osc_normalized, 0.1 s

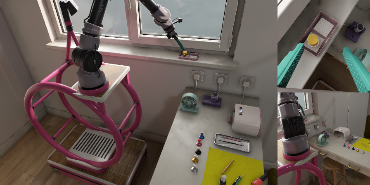R 634 378 1094, 47 25 -85, 47 -88 1, 80. Camera 909 -921 1694, -35 73 -59, 92 38 -8

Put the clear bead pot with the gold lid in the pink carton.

[-0.014, -0.086, 0.036, 0.000, 0.000, 0.000, -1.00]
